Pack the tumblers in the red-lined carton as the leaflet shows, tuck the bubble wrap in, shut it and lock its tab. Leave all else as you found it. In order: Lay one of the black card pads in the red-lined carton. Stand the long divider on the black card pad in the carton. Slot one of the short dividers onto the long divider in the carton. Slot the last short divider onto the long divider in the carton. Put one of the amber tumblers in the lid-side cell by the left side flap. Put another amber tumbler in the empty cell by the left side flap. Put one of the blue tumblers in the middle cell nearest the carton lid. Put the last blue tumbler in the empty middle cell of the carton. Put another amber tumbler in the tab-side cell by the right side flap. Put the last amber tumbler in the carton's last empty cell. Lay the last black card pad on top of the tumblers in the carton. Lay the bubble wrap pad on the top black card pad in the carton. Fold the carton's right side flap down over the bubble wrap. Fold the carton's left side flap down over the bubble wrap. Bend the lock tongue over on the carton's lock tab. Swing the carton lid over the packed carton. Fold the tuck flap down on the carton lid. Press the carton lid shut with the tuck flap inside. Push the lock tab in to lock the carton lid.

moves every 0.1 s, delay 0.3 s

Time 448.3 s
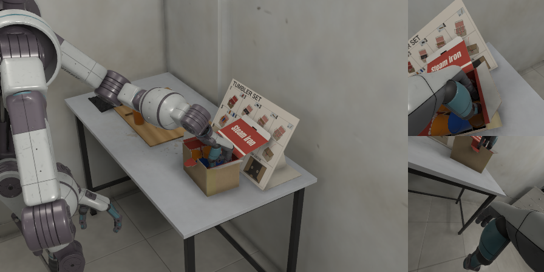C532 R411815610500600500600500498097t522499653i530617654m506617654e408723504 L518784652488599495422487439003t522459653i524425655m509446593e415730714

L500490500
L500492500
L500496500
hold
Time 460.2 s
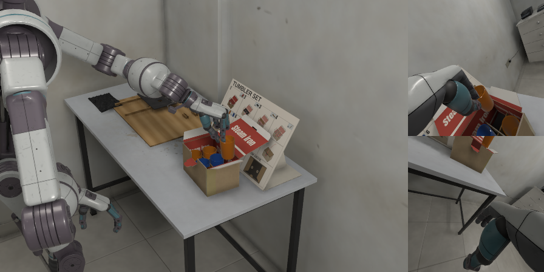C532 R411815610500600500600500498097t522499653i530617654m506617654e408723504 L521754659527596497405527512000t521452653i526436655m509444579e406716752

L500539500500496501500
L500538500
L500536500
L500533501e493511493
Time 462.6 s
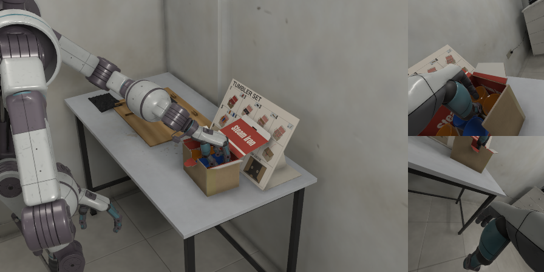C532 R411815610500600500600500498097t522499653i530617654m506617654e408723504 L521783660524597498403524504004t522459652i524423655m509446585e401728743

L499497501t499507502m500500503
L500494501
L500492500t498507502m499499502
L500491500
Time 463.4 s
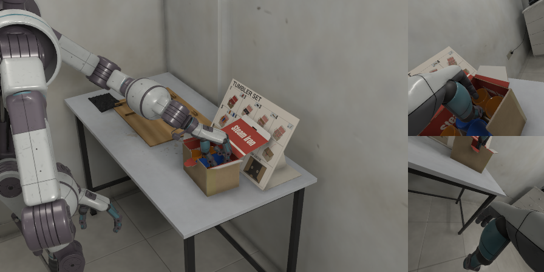C532 R411815610500600500600500498097t522499653i530617654m506617654e408723504 L521780660524597498403524504012t521468654i524425655m508445594e401727744

Lt500496500
Le497505497
Le490515490
Le483524482
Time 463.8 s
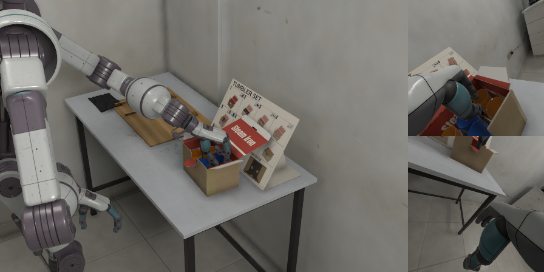C532 R411815610500600500600500498097t522499653i530617654m506617654e408723504 L521780660524597498403524504005t521461653i524425655m508445593e401727744

Le481527478
L500499500e481527476
Le481526474
Le481525471
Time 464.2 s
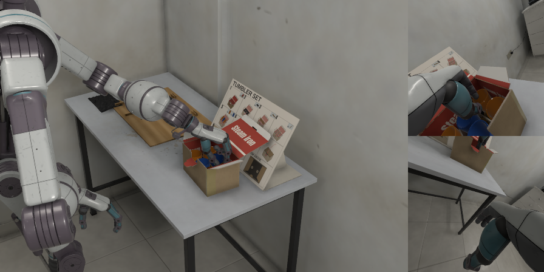C532 R411815610500600500600500498097t522499653i530617654m506617654e408723504 L521780660524597498403524504003t521459653i524425655m508445593e398732741

Le482523470
L500501500e482522468
Le484520469
L500500500
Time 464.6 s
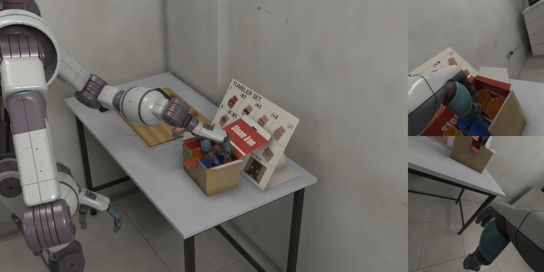C532 R412815610500600500600500498097t522499653i530617654m506617654e408723504 L521779660524597498403524504003t521459653i524425655m508445593e390742731

hold
hold
hold
hold
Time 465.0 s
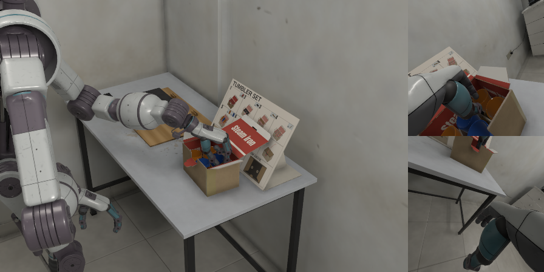C532 R411815610500600500600500498097t522499653i530617654m506617654e408723504 L520780660524597498403524504003t521459653i524425655m508445593e384749720

L500500500
L500496500t500503500i500497500
L500488500t500506500i499494500
L500477500t500509500i499490500
L500468501t500511500i498489500
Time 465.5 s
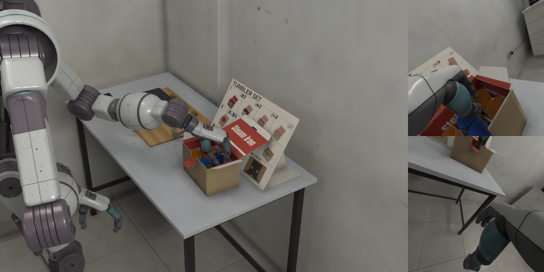C532 R411815610500600500600500498097t522499653i530617654m506617654e408723504 L521780660524597498403524504003t521459653i524425655m508445593e384749720

L500461501t500510500i499490500
L499459503i499494500
L496459508500501501500
L491463519500503501500
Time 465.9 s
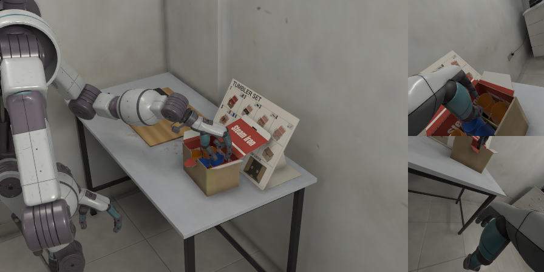C532 R411815610500600500600500498097t522499653i530617654m506617654e408723504 L520774660524597498403524504014t521466653i523417655m508445593e386748721

L487469531501505502500
L482484542501507502500
L479496549501508502500e477487549
L476507553501509502500
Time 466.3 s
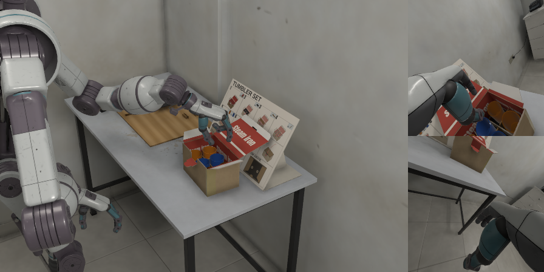C532 R411815610500600500600500498097t522499653i530617654m506617654e408723504 L519755663524597498403524505026t521474653i522410655m508446593e389745725

L476511554501509503500
L476513553500509503500
L477513553500509503500
L476514554501509502500
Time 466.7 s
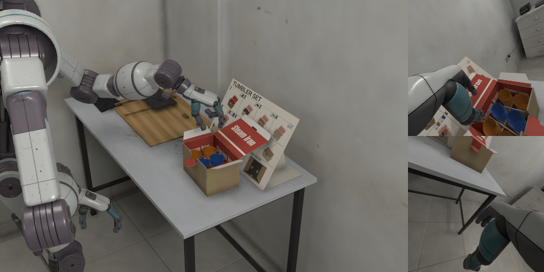C532 R411815610500600500600500498097t522499653i530617654m506617654e408723504 L511752681522598498404522516026t521474653i522410655m508446593e381740743

L476514555501509502500
L476514554501509502500
L476513554500509503500
L476513553500509503500
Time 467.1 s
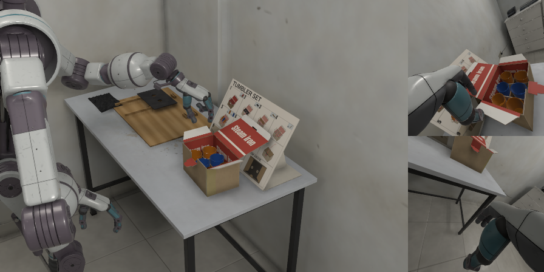C532 R411815610500600500600500498097t522499653i530617654m506617654e408723504 L501757702518598497406518528026t521474653i522410655m508446593e367733761

L476513554501509503500
L476514553501509502500
L476513553501509502500
L476513553501509503500
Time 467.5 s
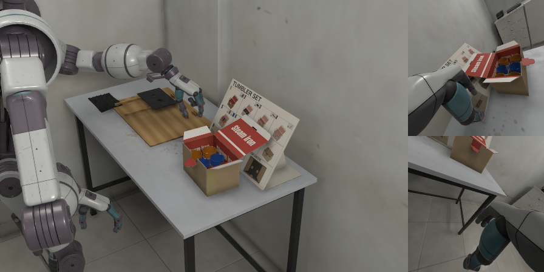C532 R411815610500600500600500498097t522499653i530617654m506617654e408723504 L492762723515599496410515540026t521474653i522410655m508446593e355723775

L477512553501509503500
L477513553501509502500
L477513553501508502500
L476513552501508503500
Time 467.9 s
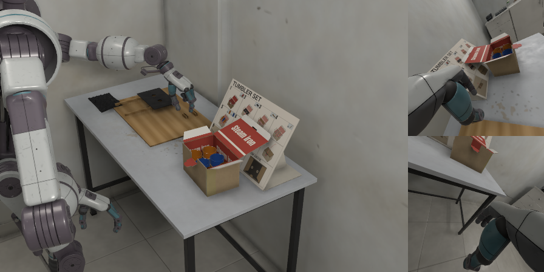C532 R411815610500600500600500498097t522499653i530617654m506617654e408723504 L482767745512599497415512551026t521474653i522410655m508446593e345714784

L476513552501509503500
L476513552501509502500
L477513552501509502500e497491505
L477513552501509503500
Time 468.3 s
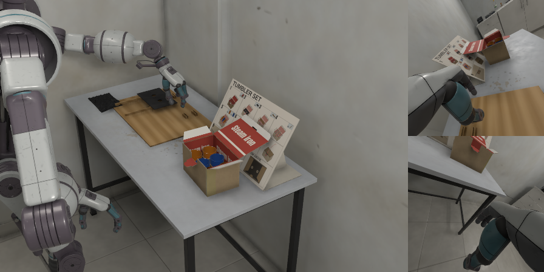C532 R411815610500600500600500498097t522499653i530617654m506617654e408723504 L473772766509600497421509561026t521474653i522410655m508446593e338708789

L477512553502509503500
L476513552502508503500
L477513552502508503500
L477512552502509503500
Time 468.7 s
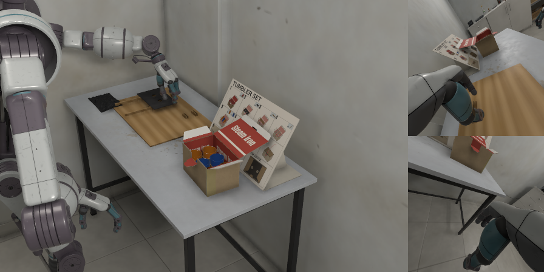C532 R411815610500600500600500498097t522499653i530617654m506617654e408723504 L463777787506600497430507571026t521474653i522410655m508446593e337705790

L477513551502509503500
L478512549502508502500e520495503
L481510542502507502500
L486507531502505502500
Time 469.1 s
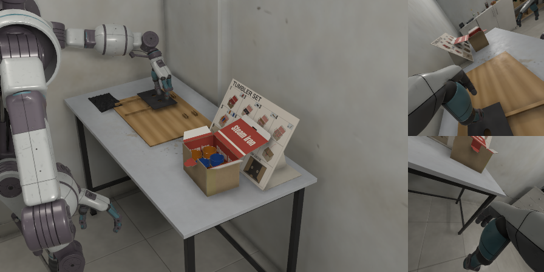C532 R411815610500600500600500498097t522499653i530617654m506617654e408723504 L453782808503600498439503579026t521474653i522410655m508446593e340704791

L492505519502503502500
L497503508501502502500
hold
L500500500
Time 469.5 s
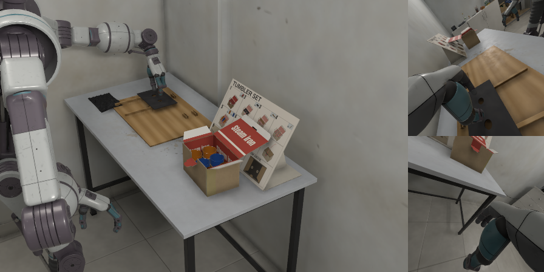C532 R411815610500600500600500498097t522499653i530617654m506617654e408723504 L446786825501600499447502585026t521474653i522410655m508446593e347702791

hold
hold
hold
hold
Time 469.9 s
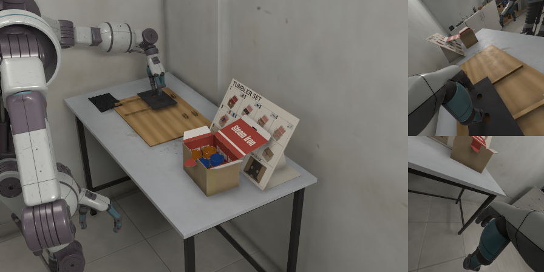C532 R411815610500600500600500498097t522499653i530617654m506617654e408723504 L445786827500600499448500585026t521474653i522410655m508446593e349702791

L500507499
L500513499
L499517498
L500514499
L500512499
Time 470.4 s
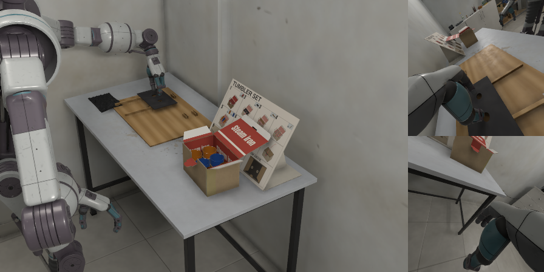C532 R411815610500600500600500498097t522499653i530617654m506617654e408723504 L444788827500600500448500585026t521474653i522410655m508446593e349702791

L500510499
L500509500
L500508500
L501505500
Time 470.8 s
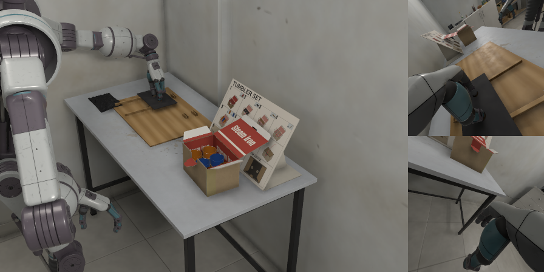C532 R411815610500600500600500498097t522499653i530617654m506617654e408723504 L444793827500600500448500586026t521474653i522410655m508446593e351705789

hold
hold
hold
Lt500499500i500504500
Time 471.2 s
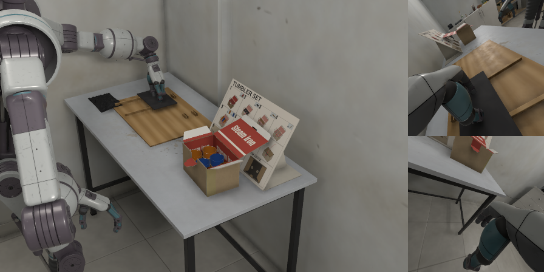C532 R411815610500600500600500498097t522499653i530617654m506617654e408723504 L444796827500600500448500585026t521474653i522410655m508446593e353706788

Li500506500
hold
Lt501494499i501505499
Lt501488498i501509498m500500496
Lt501483497i502513497
Lm500500496
Lt501484497i502514497m500500496
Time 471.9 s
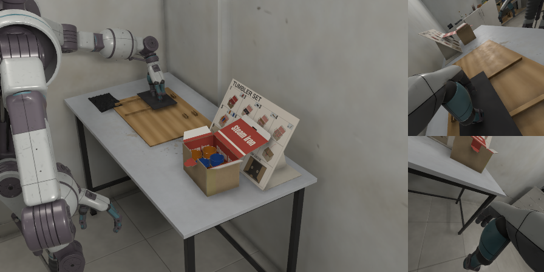C532 R411815610500600500600500498097t522499653i530617654m506617654e408723504 L444796827500600500448500585025t521475653i522413655m508446593e353706788

Lm500500496
Lm500500496
Lm500500496
L500499500
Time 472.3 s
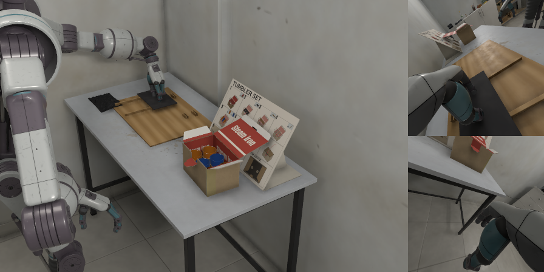C532 R411815610500600500600500498097t522499653i530617654m506617654e408723504 L444796827500600500448500585023t521473653i523413655m508445587e353706788

L500491500m501500496
L500480499
L503469494
L506465485m500499499e480486510
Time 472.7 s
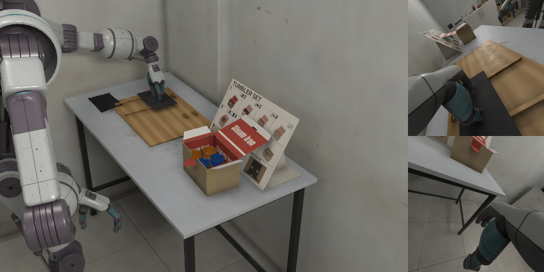C532 R411815610500600500600500498097t522499653i530617654m506617654e408723504 L444796827500600500448500585023t521473653i522413655m508445582e353706788

L513470468e482490507
L519479455e486496503
L523485446
L523487445499501500500
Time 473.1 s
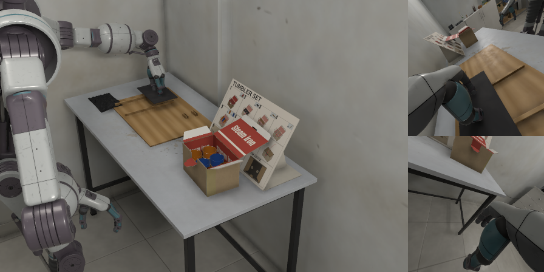C532 R411815610500600500600500498097t522499653i530617654m506617654e408723504 L446785824500600500448500585023t521473653i522413655m509445579e347703791

L524486445
L523486446
L523487446
L523487446500501500500e510504497
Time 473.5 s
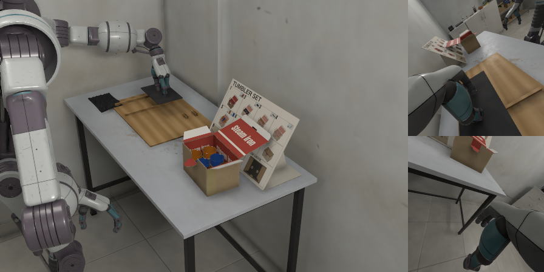C532 R411815610500600500600500498097t522499653i530617654m506617654e408723504 L454778805499600501448499586023t521472653i522413655m509444579e343702792

L524486445e513503497
L524486445
L524486446
L523487446499501500500
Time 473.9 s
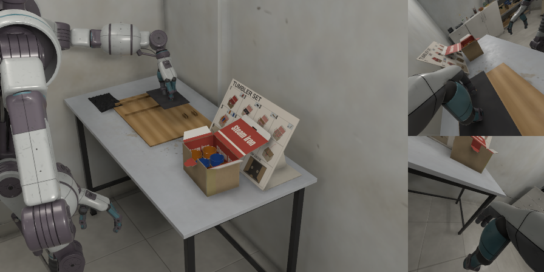C532 R411815610500600500600500498097t522499653i530617654m506617654e408723504 L463773783499600501449499586023t521472653i522413655m509444579e345704790

L524486446
L524486446
L523486445e526506490
L523486445499501499500
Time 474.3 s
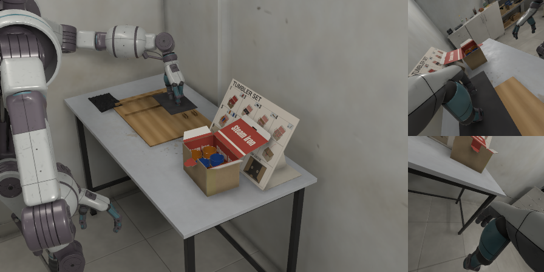C532 R411815610500600500600500498097t522499653i530617654m506617654e408723504 L471768764499600501450499586023t521472653i522413655m509444579e353707788

L524485446
L523487446
L523486446500501500500
L523486446
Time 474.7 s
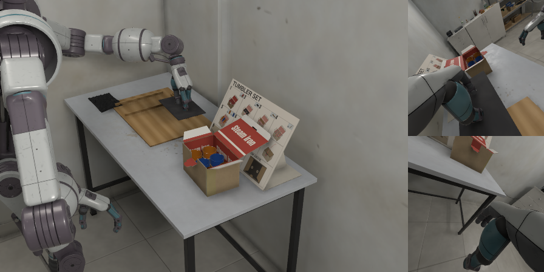C532 R411815610500600500600500498097t522499653i530617654m506617654e408723504 L482762739499600500451499587023t521472653i522413655m509444579e364710783

L524486445
L523486445
L523487445
L523486446500501499500e537500476
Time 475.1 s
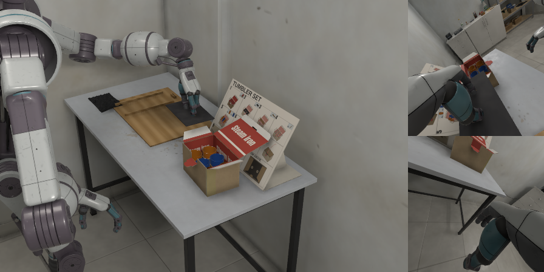C532 R411815610500600500600500498097t522499653i530617654m506617654e408723504 L491757717499600500452499588023t521472653i522413655m509444579e377713776

L523487446e538498474
L524488447e537498472
L522499448
L520510452499501500500
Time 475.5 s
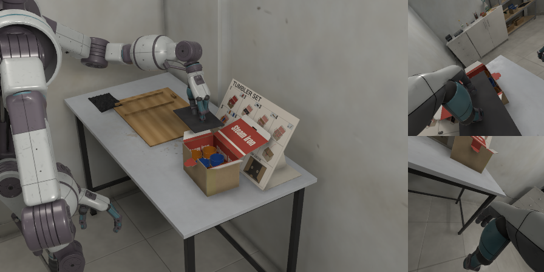C532 R411815610500600500600500498097t522499653i530617654m506617654e408723504 L500751695499600500452499588023t521472653i522413655m509444579e392714766

L515527464t503485497
L510536477
L504536490
L501526497
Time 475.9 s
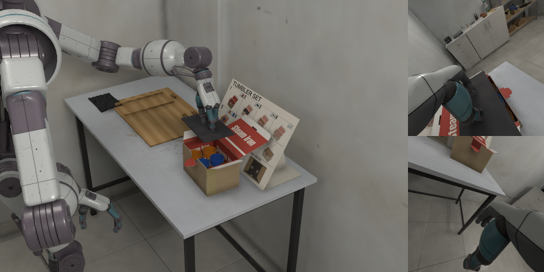C532 R411815610500600500600500498097t522499653i530617654m506617654e408723504 L508749676499600500453499588023t521472653i522413655m509444579e406715754

L500513501
hold
hold
L500500500
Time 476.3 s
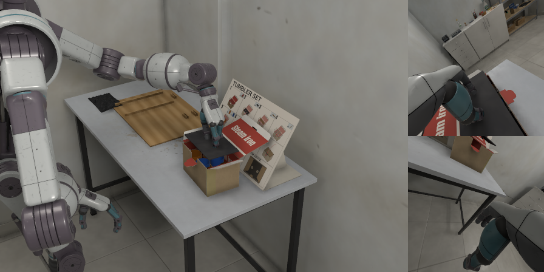C532 R411815610500600500600500498097t522499653i530617654m506617654e408723504 L512763668499600500453499588023t523472653i522413655m509444579e407720747

hold
hold
Lt500485497
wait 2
L499506500500500499500
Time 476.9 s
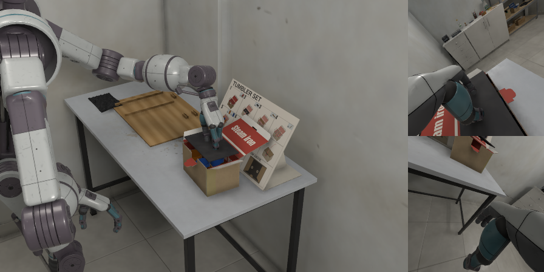C532 R411815610500600500600500498097t522499653i530617654m506617654e408723504 L512764668499600500453500588023t523472653i522413655m509444579e406720747

L499512500500501499500
L498517500500501499500
L500515500
L500516499
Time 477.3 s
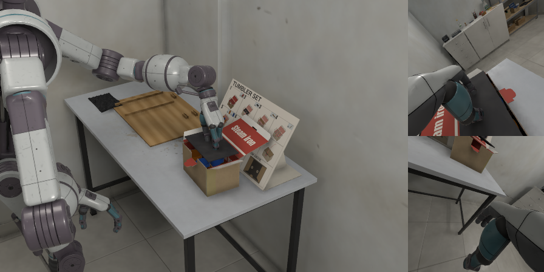C532 R411815610500600500600500498097t522499653i530617654m506617654e408723504 L512765668500600500453500588023t522472653i522413655m509444579e406720747

L500517499
L500516500
L500515500
L500512500
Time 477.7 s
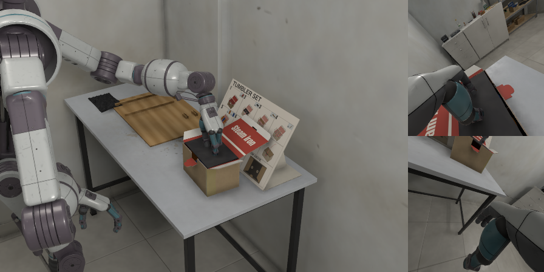C532 R411815610500600500600500498097t522499653i530617654m506617654e408723504 L512771668500600500454500589023t522472653i522413655m509444579e405723746

L500511500
L500506501
hold
hold
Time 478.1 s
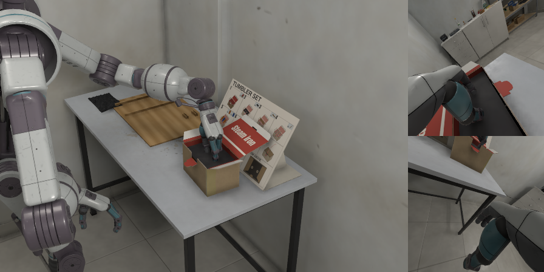C532 R411815610500600500600500498097t522499653i530617654m506617654e408723504 L512777667500600500454500589023t522472653i522413655m509444579e404725744

Lt501489498i502511498
Lt500496499i500504499
Lt500501500i500499500
hold
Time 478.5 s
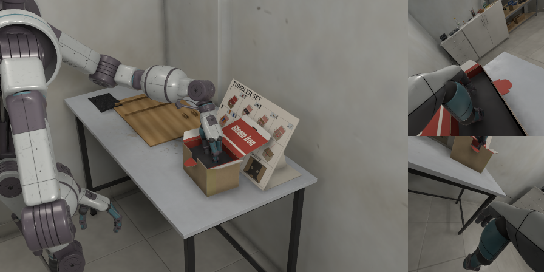C532 R411815610500600500600500498097t522499653i530617654m506617654e408723504 L511779668500600500454500589023t522472653i523413655m509444579e403725744

Lt500501500
Li500499500
Lt500503500i499497500
hold
Lt500503500
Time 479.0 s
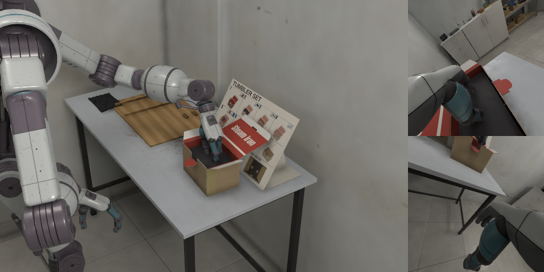C532 R411815610500600500600500498097t522499653i530617654m506617654e408723504 L512779668500600500454500589026t522474653i522411655m509444579e403725744

Li500499500
Lt500503500
Li500498500
hold
Lt500503500
hold
Li500497500
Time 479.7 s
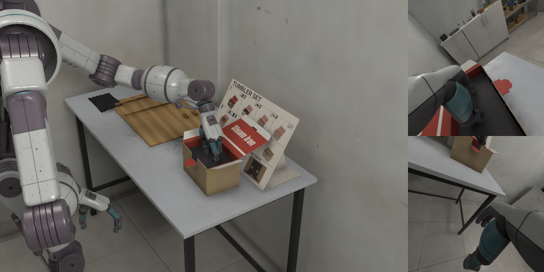C532 R411815610500600500600500498097t522499653i530617654m506617654e408723504 L512779668500600500454500589029t522476653i522409655m509444579e403725744

Lt499498500i500503499m499501514
Lt500494500i501507499m499501511
Lt500491499i501510499m500500503
Lt500491499m500500496
Lt500493499
Lt500495499i500504499m500500496
Lt500497500i500503500
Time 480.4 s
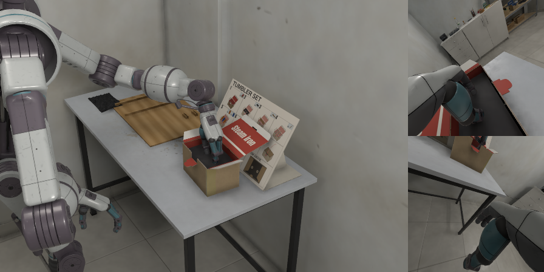C532 R411815610500600500600500498097t522499653i530617654m506617654e408723504 L511779668500600500454500589024t522474653i522412654m508446589e403725744

Lt500498500i500502500m500499498
Lt500499500i500502500m500500502
Li500501500m500500502
Lt500499500m500501500
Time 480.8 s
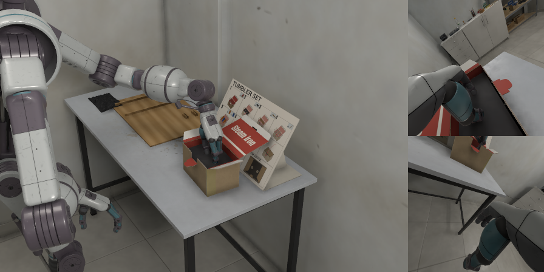C532 R411815610500600500600500498097t522499653i530617654m506617654e408723504 L512779668500600500454500589024t522474653i522412655m509446583e403725744

Lt500500499i500500499m500500498
Lt500501500i500499500
Lt500501500
Lt500502500i500498500
Lt500502500i500498500
Lt500502500
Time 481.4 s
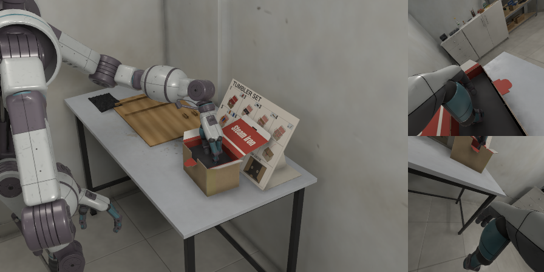C532 R411815610500600500600500498097t522499653i530617654m506617654e408723504 L511779668500600500454500589026t522475653i522411654m509446582e403725744

Lt500502500
L499500500t500503500
L499499500
L499496500500501500500
L500492500
L500489500t500503501
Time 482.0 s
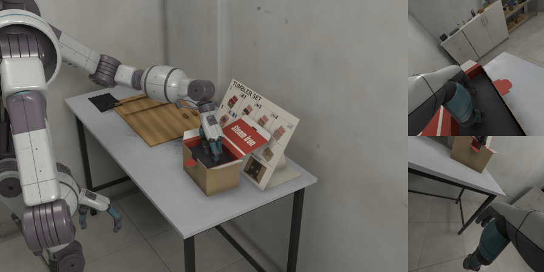C532 R411815610500600500600500498097t522499653i530617654m506617654e408723504 L511779668501600500454501589028t522476653i522409655m509446582e403725744

L500488500t500500501i500499500m500500503
L500487500t500498500m500500507
L500490500t500497500m500500507
L500495500m500500506
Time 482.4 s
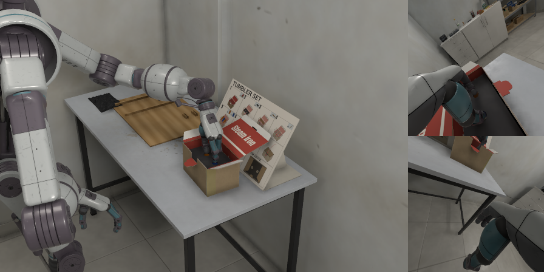C532 R411815610500600500600500498097t522499653i530617654m506617654e408723504 L511776668501600500455501589031t521479653i522409655m509446582e404724744

L500499500m500500504
hold
hold
Lm500500501
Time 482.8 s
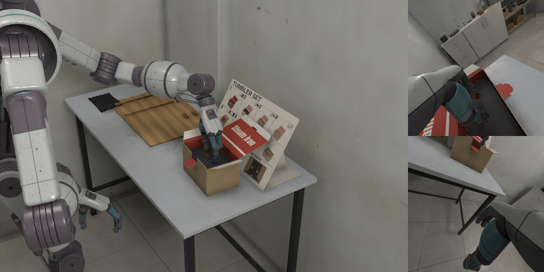C532 R411815610500600500600500498097t522499653i530617654m506617654e408723504 L511773668501600500455501589029t522477654i522408655m509446590e404723745

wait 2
L500491500t500501500i500499500
L500480500
L501466500e507486510
L500461500
